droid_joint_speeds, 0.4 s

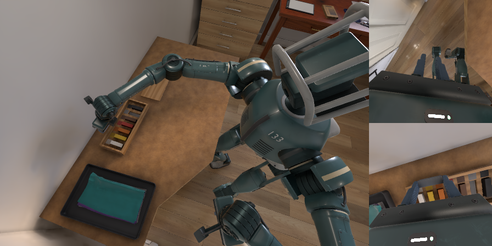R joints 96 25 -102 49 -99 78 -114, 677 -291 82, 26 -23 -94, -65 -76 0, 59. L joints 114 58 -93 121 -70 98 -126, 360 222 182, 0 0 -100, -18 -98 0, 24. Torso joints 291. Base. Camera 491 174 808, -20 -44 -88, -94 33 5

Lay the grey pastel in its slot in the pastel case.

[0.08, 0.12, -0.05, 0.44, -0.04, 0.29, 0.92, 0.48, 0.00, 0.00, 0.00, 0.00, 0.00, 0.00, 0.00, 0.78, 0.000, 0.000, 0.000, 0.000]
